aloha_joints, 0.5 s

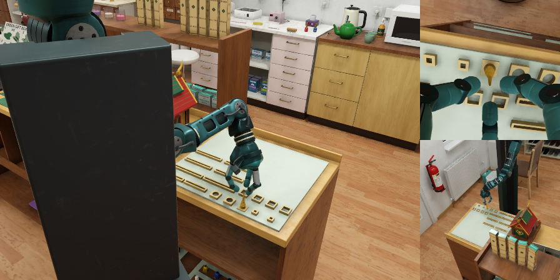R joints 72 28 68 -40 -101 -87, 150 -443 945, 0 1 -100, 99 15 0, 26, tips 0 -21 152, 19 11 152, -19 11 152. Torso joints 833. Base. Camera -599 68 1627, 77 -40 -50, -45 -89 2
[1.258, 0.490, 1.188, -0.701, -1.761, -1.518, 0.18, 0.000, -0.021, 0.152, 0.019, 0.011, 0.152, -0.019, 0.011, 0.152, 0.833, 0.000, 0.000, 0.000]

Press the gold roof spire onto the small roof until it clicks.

[1.253, 0.516, 0.972, -0.691, -1.610, -1.383, 0.18, 0.000, -0.021, 0.152, 0.019, 0.011, 0.152, -0.018, 0.011, 0.152, 0.833, 0.000, 0.000, 0.000]
